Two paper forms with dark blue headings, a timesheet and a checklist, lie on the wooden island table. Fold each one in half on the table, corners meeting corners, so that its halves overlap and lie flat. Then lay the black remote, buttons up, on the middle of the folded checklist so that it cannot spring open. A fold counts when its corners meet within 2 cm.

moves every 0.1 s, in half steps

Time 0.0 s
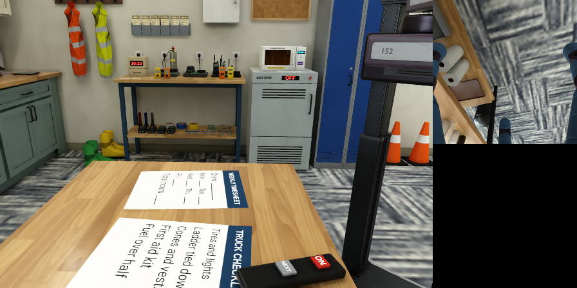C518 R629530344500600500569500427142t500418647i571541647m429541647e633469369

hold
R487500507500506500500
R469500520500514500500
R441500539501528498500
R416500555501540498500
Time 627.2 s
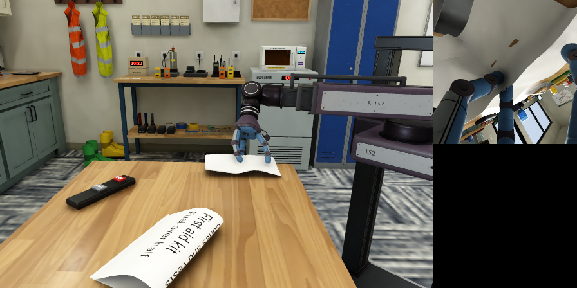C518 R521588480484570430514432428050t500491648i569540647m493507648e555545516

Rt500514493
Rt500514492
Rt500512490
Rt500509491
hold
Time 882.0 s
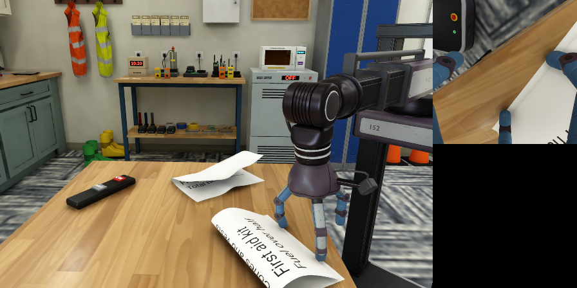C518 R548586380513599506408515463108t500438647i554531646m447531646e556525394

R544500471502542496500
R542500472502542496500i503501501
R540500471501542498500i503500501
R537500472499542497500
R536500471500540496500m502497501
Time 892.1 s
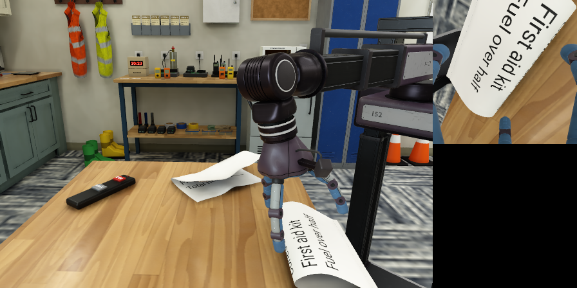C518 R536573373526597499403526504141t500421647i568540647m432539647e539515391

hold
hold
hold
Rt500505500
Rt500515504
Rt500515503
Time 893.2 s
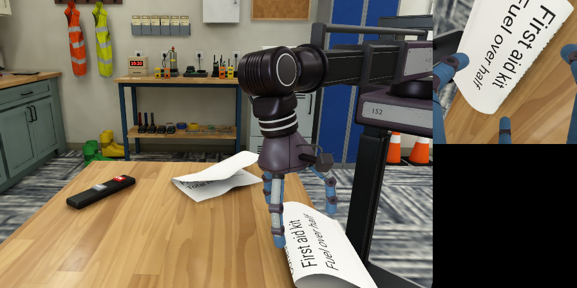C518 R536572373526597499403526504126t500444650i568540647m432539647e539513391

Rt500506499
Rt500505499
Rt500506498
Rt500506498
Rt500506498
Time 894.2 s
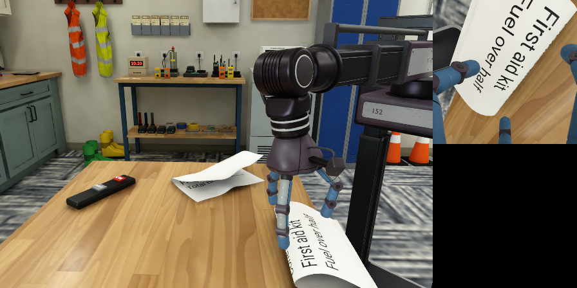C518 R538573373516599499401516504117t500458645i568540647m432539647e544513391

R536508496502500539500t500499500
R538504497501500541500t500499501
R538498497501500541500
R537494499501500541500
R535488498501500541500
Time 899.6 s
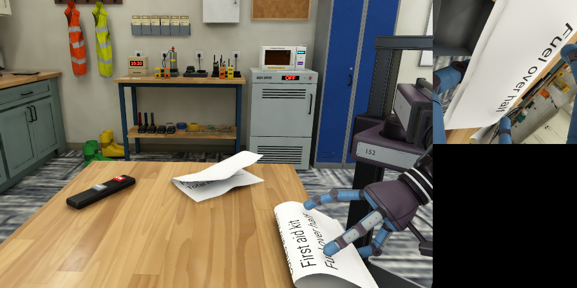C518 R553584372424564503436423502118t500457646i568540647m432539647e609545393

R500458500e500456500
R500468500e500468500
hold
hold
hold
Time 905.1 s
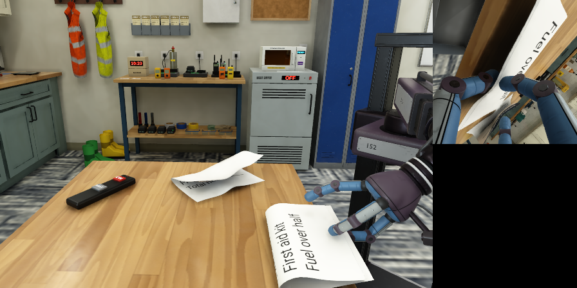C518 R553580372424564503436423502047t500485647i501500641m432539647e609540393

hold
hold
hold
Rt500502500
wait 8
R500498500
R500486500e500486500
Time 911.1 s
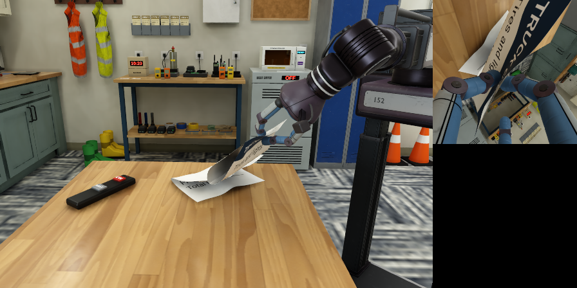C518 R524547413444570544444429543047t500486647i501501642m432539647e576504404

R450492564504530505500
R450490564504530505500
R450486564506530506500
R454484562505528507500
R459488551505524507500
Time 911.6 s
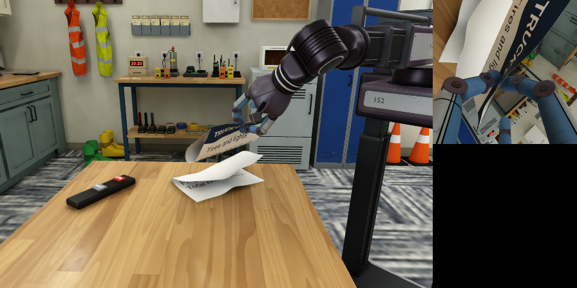C518 R514545427453566558458425552047t500486647i501501642m432539647e562504408

R470490540506518506500
R482494525
R493496510
hold
hold
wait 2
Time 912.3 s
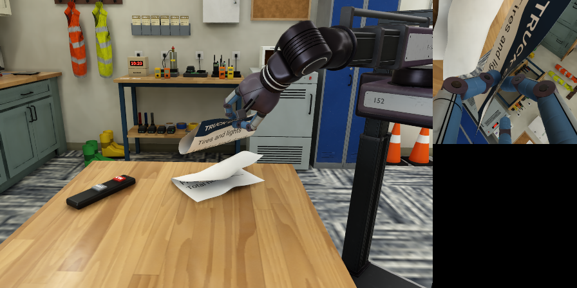C518 R511544432456564563463423552047t500486647i501501642m432539647e557504409

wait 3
R500504500
R500514500e499512502
R500532500e499530502
R500550500e499544502
R500564500e498554504
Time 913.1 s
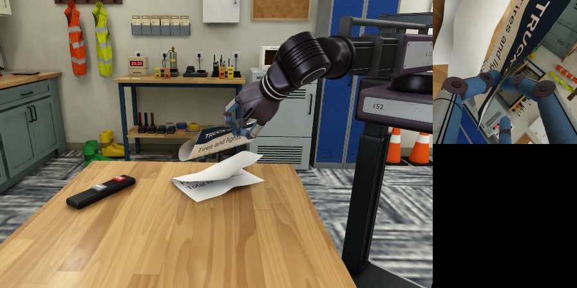C518 R511550431456565562462424552047t500486647i501501642m432539647e557509410

R500568500e497556505
R499566502e497554505
R500562500e499554502
R500558500503502504500e500554500
R500550500e502554496
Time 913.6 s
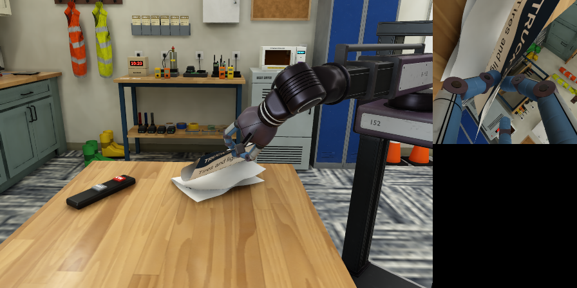C518 R511563432456565562463424554047t500486647i501501642m432539647e557521410

R500534500e502538496
hold
hold
R500498500
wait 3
R503500495
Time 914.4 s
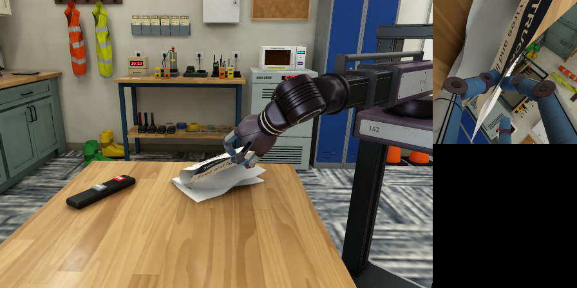C518 R511566432456564563464423553047t500486647i501501642m432539647e557526409

R506500489500498500500
R509500487
R509500487
hold
R503500495
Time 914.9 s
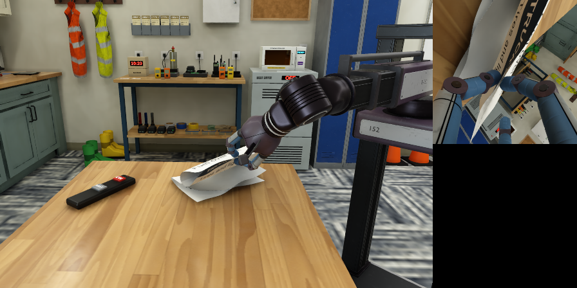C518 R513566429455564562463423552047t500486647i501501642m432539647e559526408

hold
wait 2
R500506500
R500518500e499518502
R500536500e499534502
R500550500e499546502
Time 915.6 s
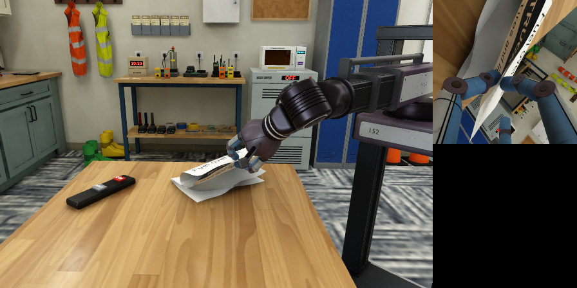C518 R513568429455564562463423552047t500486647i501501642m432539647e559529407

R499552502e499550502
R499540502e499538502
hold
hold
hold
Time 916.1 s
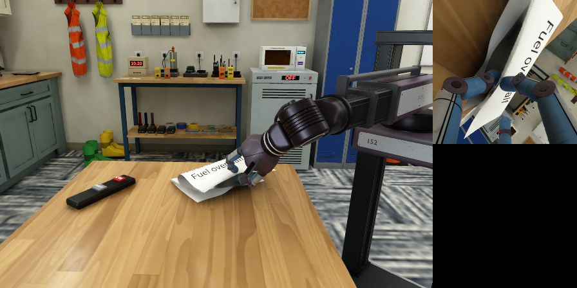C518 R513576429455564562463423552047t500486647i501501642m432539647e559536408

hold
R501500498
R506500492501500498500
R509500487
R508500489
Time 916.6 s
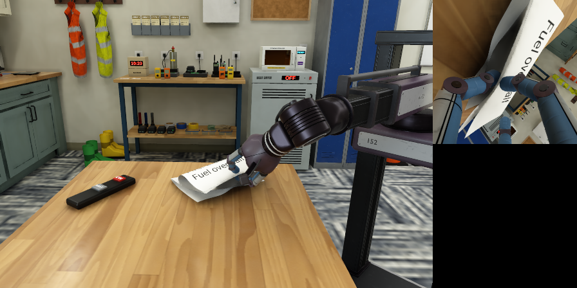C518 R513576428456564563463423552047t500486647i501501642m432539647e559536406

hold
hold
hold
R500506500
R500518500e499516502
R500534500e499534502
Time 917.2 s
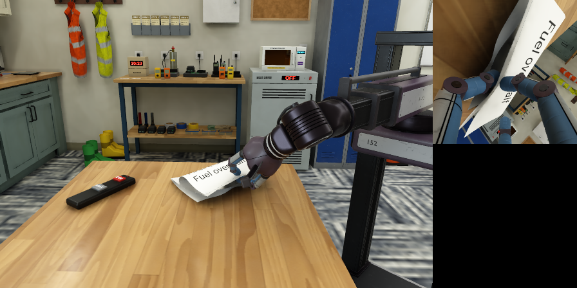C518 R514578427456564563462423552047t500486647i501501642m432539647e559537406

R500544500e500544500
R500542500e500542500
R500528500e500526500
hold
hold
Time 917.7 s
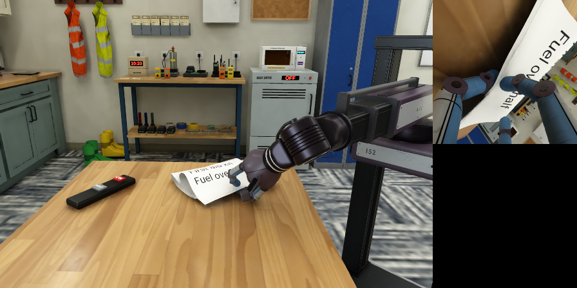C518 R514584427456564563462423552047t500486647i501501642m432539647e559545406

hold
hold
hold
Ri510506504
Ri508504501
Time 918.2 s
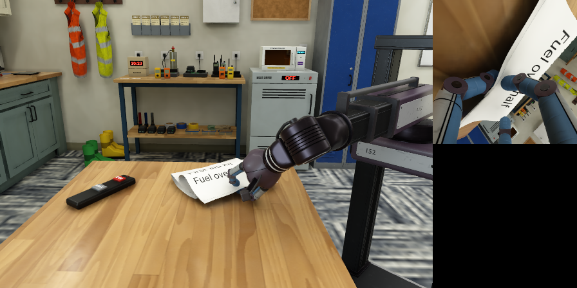C518 R514584427456564563462423552050t500486647i505503643m432539647e559545406

Ri508504501
Ri508504501
Ri510505502
Ri510506502
Ri510506502
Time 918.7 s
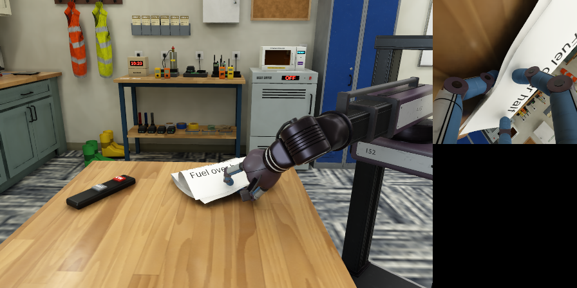C518 R514584427456564563462423552059t500486647i518510645m432539647e559545406

Ri510506502
Ri511506501
Ri509505501
hold
hold
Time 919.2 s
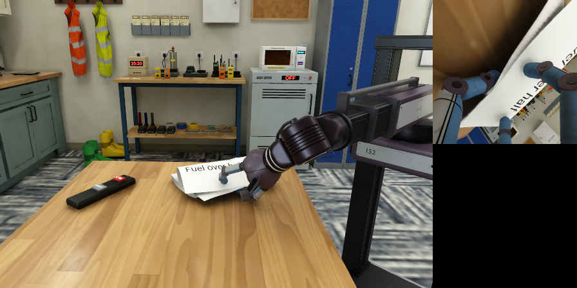C518 R514584427456564563462423552069t500486647i530517647m432539647e559545406

hold
hold
Ri493496502
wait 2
Ri491495500
Ri490495499
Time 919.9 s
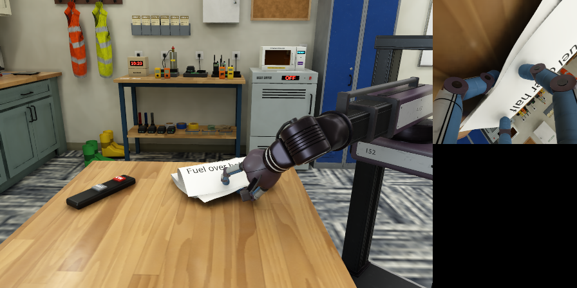C518 R514584427456564563462423552063t500486647i523513649m432539647e559545406

Ri490494499
Ri489494497
Ri489494497
Ri490494496
hold
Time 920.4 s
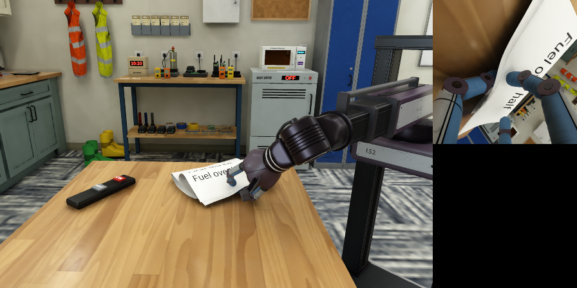C518 R514584427456564563462423552051t500486647i507504646m432539647e559545406

hold
hold
hold
R500496500
R500486500e500484500
R500474500e500474500
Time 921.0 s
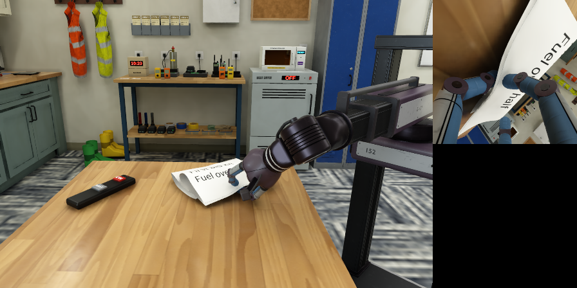C518 R514583427456564563462423552049t500486647i504503644m432539647e559544406

R500472500e500470500
Re500480500
hold
hold
hold
Rt500489500
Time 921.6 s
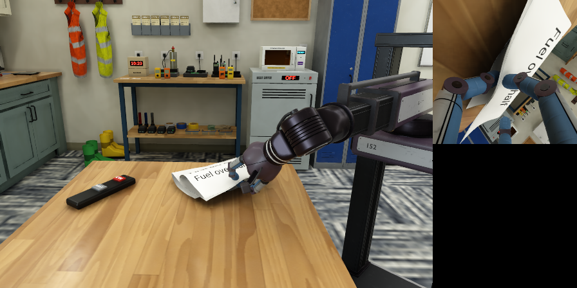C518 R514580427456564563462423552049t500486647i504502644m432539647e559540406

Rt500490499
Rt500489499
Rt500486500
hold
hold
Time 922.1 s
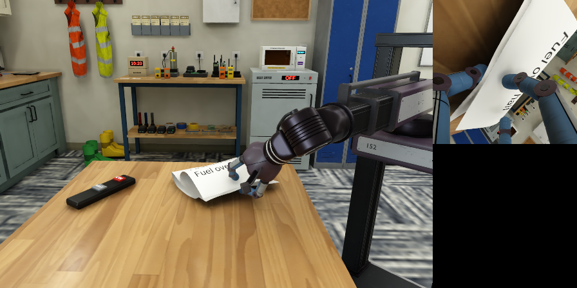C518 R514580427456564563462423552061t500467647i504502644m432539647e559540406

Rt500497500
hold
hold
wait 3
R500498500
R500492500e500490500
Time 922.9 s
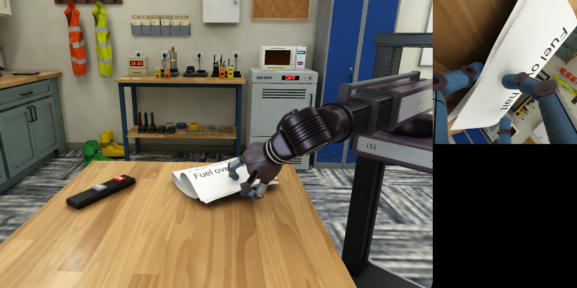C518 R514580427456564563462423552063t500465647i504502644m432539647e559540406

R500480500e500478500
R500472500e499470502
R500478500e499476502
hold
hold
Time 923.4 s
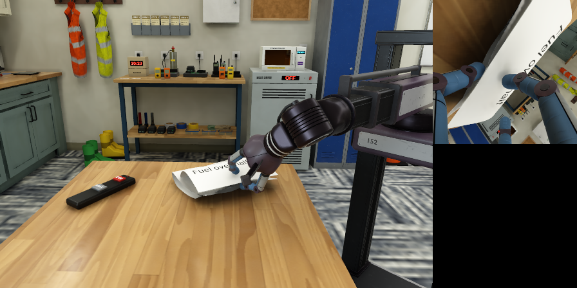C518 R514576427456564563462423552063t500465647i504502644m432539647e559536406

hold
Rt500492500
Rt500478500
Rt500479500
hold
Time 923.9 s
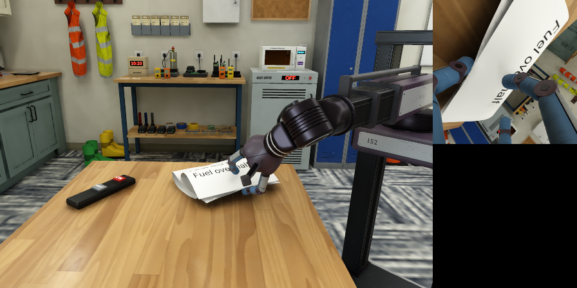C518 R514576427456564563462423552075t500447647i504502644m432539647e559536406

hold
hold
hold
hold
hold
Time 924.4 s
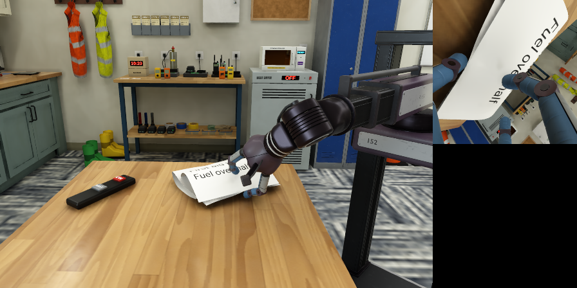C518 R514576427456564563462423552078t500442647i504502644m432539647e559536406

R509500487
R519500472
R528500460
R527500462
R518500474
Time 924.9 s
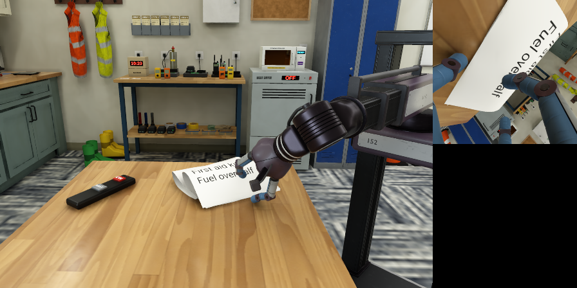C518 R518576421456564563462423552078t500442647i504502644m432539647e563536401

hold
hold
R500500500497500501500
hold
hold
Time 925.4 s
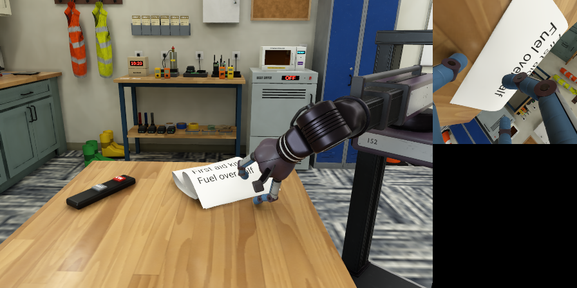C518 R519576420456565562463424553078t500442647i504502644m432539647e564536400

hold
R499492502e500494500
R499478502e500480500
R500460500e498462499
R500444500e500450496
R500432500e503446495
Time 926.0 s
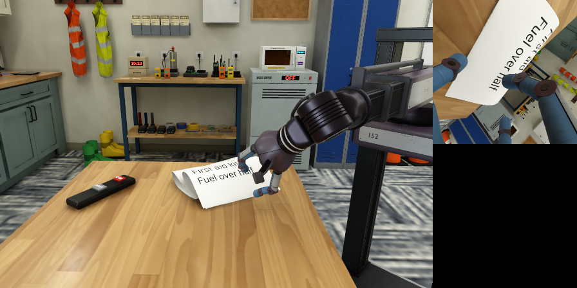C518 R519570420455565562463424553078t500442647i504502644m432539647e564530400

R500432500e503446495
R500436500e500446496
R500438500e499446497
R500438500497500496500e499446497
R500440500e499446497
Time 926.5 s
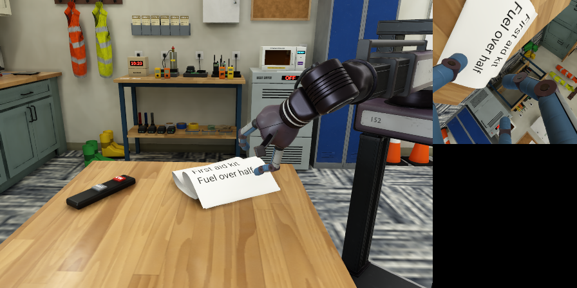C518 R519557420455563563464423552078t500442647i504502644m432539647e564518400

R500444500e498446499
R500456500e498448504
R500472500e498466504
hold
R500498500
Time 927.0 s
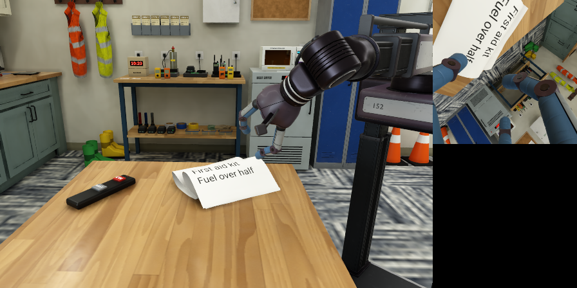C518 R519548420456565562462424553078t500442647i504502644m432539647e563508400

hold
hold
R478508502496498495500t500507500i506503502m508495501
R455518503492496489500i537521503m524486500
R420532505487494482500i535521503
R397540507483492477500i531518500
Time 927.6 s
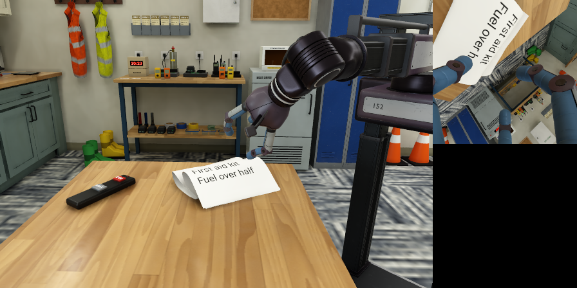C518 R512551421458569559457428555078t500449647i528516648m451529647e556509402

R380544509480490474500
R375544511478490473500
R373542510476488474500
R373538510476488474500
R373536510476486474500
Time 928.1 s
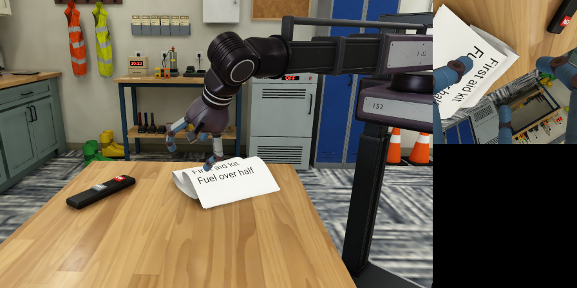C518 R485561423470585542440448561085t500449647i543525646m456526647e525509410

R373532510476486474500
R371528509475486475500
R370524511475486475500
R369522512474486477500
R367518511474486477500
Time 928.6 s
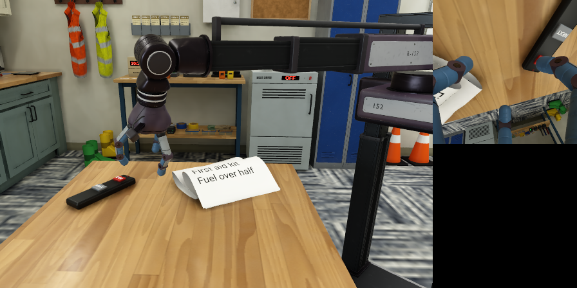C518 R457568425485596522426474562086t500449647i543525646m456526647e490509421

R367514511472486476500
R372510511474486477500
R391506510476488481500
R418502506481490488500
R453500503488494493500
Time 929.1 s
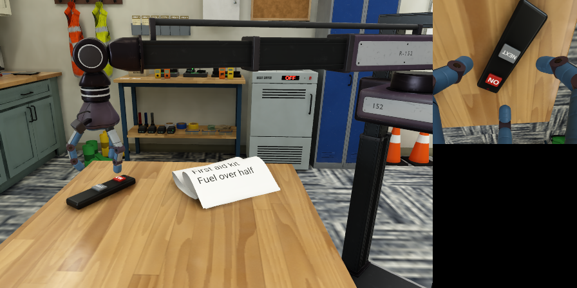C518 R432570427499600503418498557086t500449647i543525646m456526647e456509432

hold
R496500500
hold
hold
R500504500
R500516500e498518499
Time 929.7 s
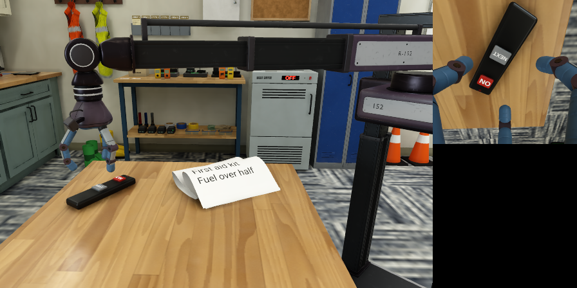C518 R429570427500600500417500556086t500449647i543525646m456526647e453509434

R500536500e498534499
R500554500e498548499
R500564500e498554499
R500566500e498556499
R500562500e498554499
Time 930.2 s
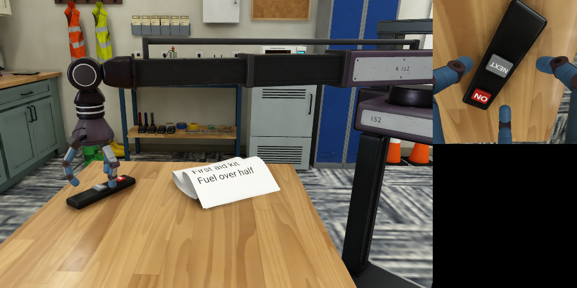C518 R429581427500600500417500556086t500449647i543525646m456526647e453519434

R500550500e498550499
R500532500e498532499
hold
hold
hold
Rt500505500i496498500m504497500
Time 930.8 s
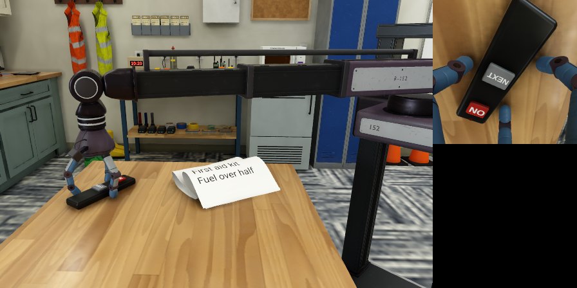C518 R429587427500600500417500556086t500449647i543525646m456526647e453525434

hold
Rt500505500i496498500m504497500
Rt500505500i496498500m504498500
Rt500505500i496497500m504498500
Rt500505500i496497500m505498500
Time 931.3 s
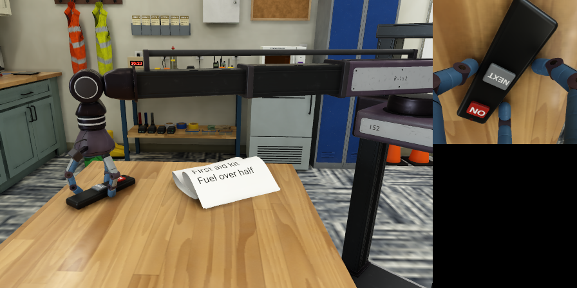C518 R429587427500600500417500556072t500456647i538522646m461522647e453525434

Rt500505500i496497500m504498500
Rt500505500i496498500m504498500
Rt500500499i500501500m504497500
Rt500499500i501500500m504497500
Rm504497500
Rm504497500
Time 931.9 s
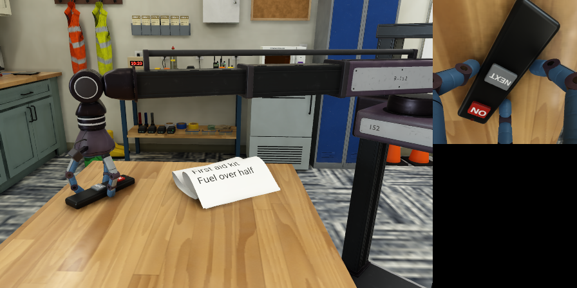C518 R429587427500600500417500556066t500458647i536521647m467520647e453525434

Rt500507499i492495499m507495498
Rt500515497i483490496m515491495
Rt500521494i477487492m520487491
Ri483488493m517487493
Rt500524493i488487495m514485494
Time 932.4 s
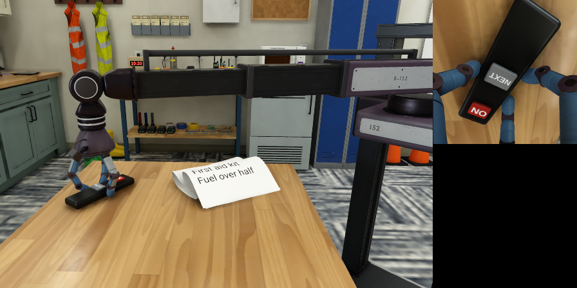C518 R429587427500600500417500556049t500460647i523518644m478518644e453525434

Rt500522494i493487497m510484495
Ri494486497m509483495
hold
Ri494485496m508481495
hold
Ri495485496m507481495
hold
Ri496485496m506481494
hold
Ri497485496m505481494
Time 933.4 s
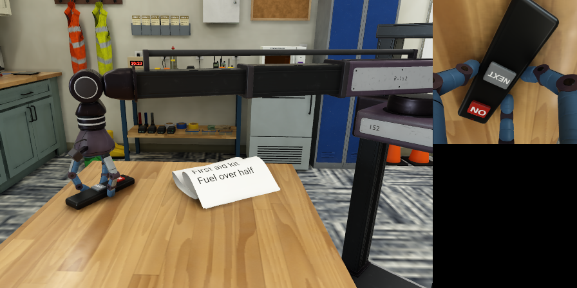C518 R429587427500600500417500556049t500458647i524516645m478516645e453525434

hold
R500496500t500524493i498485497m504481495
R500482500e498482499
R500464500e498464499
R500446500e498452499
R500434500e498446499
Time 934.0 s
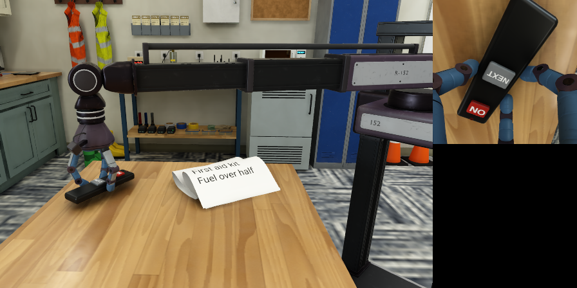C518 R429582427500600500417500556050t500457647i524515645m477516645e453520434

R500432500e498446499
R500434500e498446499
R500444500e498446499
R500462500
Ri499485497m504483495
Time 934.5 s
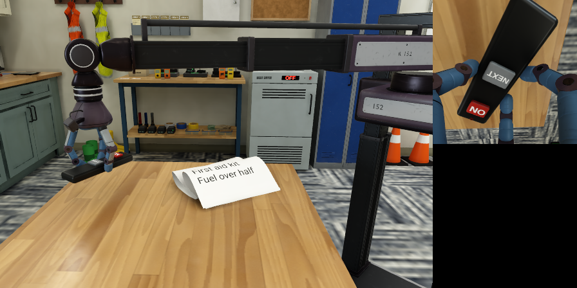C518 R429570427500600500417500556050t500457647i524515645m477516645e453508434

hold
hold
R517502502500502500500
R538500504500506500500
R566500508500512500500
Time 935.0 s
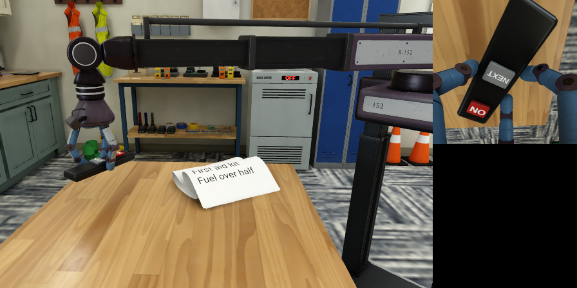C518 R431570427500600500418500557050t500457647i524515645m478516645e456508434

R585498511500514500500
R596500515501516498500
R598500516501516498500
R598500516501518498500
R599500514500518500500
